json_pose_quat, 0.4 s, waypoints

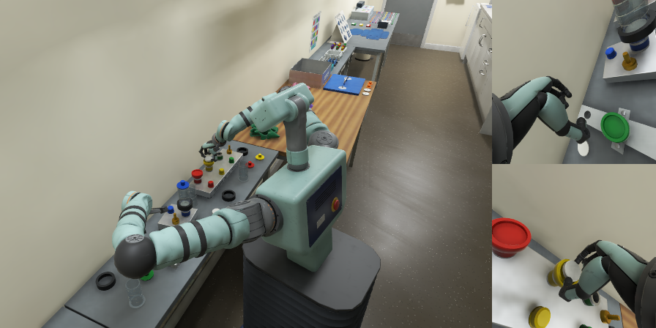R 600 -167 895, 0 0 -100, 100 7 0, 19, tips 14 17 91, 14 60 92, 5 38 53. L 478 312 913, 0 0 -100, -93 37 0, 30, tips 13 -10 91, 13 -69 91, 5 -37 62. Base. Camera -326 794 1764, 49 -67 -56, -80 -60 2
{"right": {"position": [0.600, -0.167, 0.895], "rotation": [0.001, 0.683, 0.730, 0.002], "gripper": 0.019, "thumb": [0.014, 0.017, 0.091], "index": [0.014, 0.060, 0.092], "middle": [0.005, 0.038, 0.053]}, "left": {"position": [0.478, 0.312, 0.913], "rotation": [0.000, 0.561, -0.827, 0.002], "gripper": 0.030, "thumb": [0.013, -0.010, 0.091], "index": [0.013, -0.069, 0.091], "middle": [0.005, -0.037, 0.062]}, "base": [0.000, 0.000, 0.000]}

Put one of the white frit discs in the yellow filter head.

{"right": {"position": [0.599, -0.166, 0.892], "rotation": [0.002, 0.689, 0.725, 0.002], "gripper": 0.016, "thumb": [0.014, 0.018, 0.091], "index": [0.014, 0.058, 0.092], "middle": [0.005, 0.038, 0.052]}, "left": {"position": [0.478, 0.311, 0.913], "rotation": [0.000, 0.561, -0.828, 0.002], "thumb": [0.012, -0.009, 0.091], "middle": [0.005, -0.037, 0.061]}, "base": [0.000, 0.000, 0.001]}
